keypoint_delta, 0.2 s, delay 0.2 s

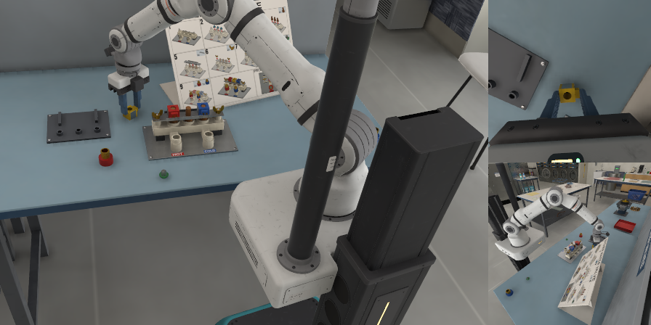R -260 860 1219, -1 100 0, 64 1 77, 38. Base. Camera 893, 6 65 76, 100 -9 0

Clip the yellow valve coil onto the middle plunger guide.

R501483499524501531478501470 B500500500
